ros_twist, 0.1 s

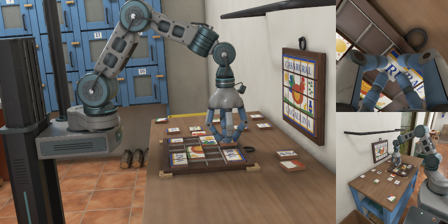R 546 -219 875, -1 0 -100, -1 -100 0, 30, tips 0 -23 156, 26 0 157, 0 26 156, -23 0 157. Base. Camera 354 -1337 1224, 1 97 -22, 100 -3 -8

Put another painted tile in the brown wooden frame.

twist: {linear: {x: 0.006, y: -0.010, z: 0.000}, angular: {x: 0.00, y: 0.00, z: 0.00}}
gripper: {position: 0.015}
thumb: {thumb_x: 0.000, thumb_y: -0.039, thumb_z: 0.012}
index: {index_x: 0.060, index_y: 0.000, index_z: 0.030}
middle: {middle_x: 0.000, middle_y: 0.060, middle_z: 0.030}
ring: {ring_x: -0.060, ring_y: 0.000, ring_z: 0.030}
cmd_vel: {linear: {x: 0.000, y: 0.000}, angular: {z: 0.00}}
